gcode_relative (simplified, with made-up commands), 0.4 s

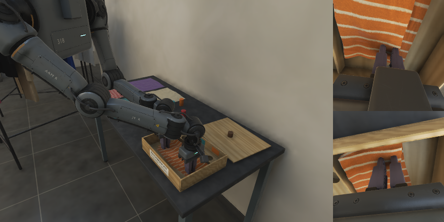R 594 -93 780, 0 1 -100, -67 -74 0, 12. L 456 32 780, 0 0 -100, -67 -74 0, 12. Base. Camera 648 -722 1402, -21 85 -48, 97 24 1

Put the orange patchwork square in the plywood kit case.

T1 G91 G1 X2.0 Y-2.6 Z0.0
T2 G91 G1 X-0.7 Y-4.1 Z0.6
